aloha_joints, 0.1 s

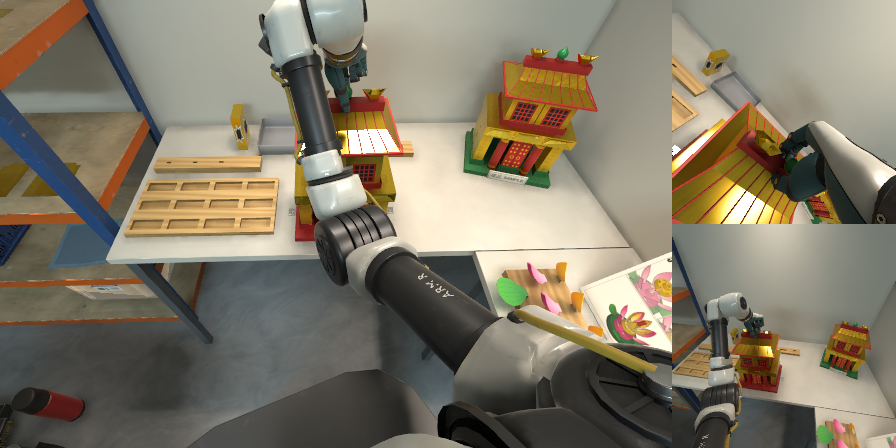R joints 56 -6 83 -26 -102 2, 614 -259 339, -6 -21 -98, 96 -28 0, 18, tips 15 29 124, 23 62 125, 6 62 125, -10 42 56, -22 42 50. Torso joints 339. Base. Camera 84 -31 692, 56 -23 -79, -36 -93 1
[0.981, -0.098, 1.446, -0.448, -1.778, 0.043, 0.19, 0.015, 0.029, 0.124, 0.023, 0.062, 0.125, 0.006, 0.062, 0.125, -0.010, 0.042, 0.056, -0.022, 0.042, 0.050, 0.339, 0.000, 0.000, 0.000]

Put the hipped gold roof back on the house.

[0.976, -0.098, 1.448, -0.448, -1.776, 0.044, 0.03, 0.016, 0.038, 0.122, 0.023, 0.058, 0.124, 0.007, 0.058, 0.123, -0.010, 0.042, 0.057, -0.022, 0.042, 0.050, 0.339, 0.000, 0.000, 0.000]
